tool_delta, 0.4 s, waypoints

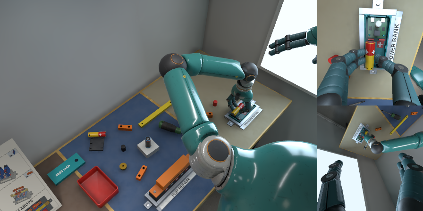R 412 529 666, -23 88 42, -96 -27 4, 126, tips 0 -75 146, 12 74 147, -12 74 147. L 347 925 790, 8 99 8, 71 1 -71, 16, tips 0 16 145, 12 -17 146, -12 -17 147. Base. Camera 1766, 0 75 66, 100 0 0

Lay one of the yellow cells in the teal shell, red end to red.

R500499500 L502501503500488500485t500491497i500506498m500508497 B500500500
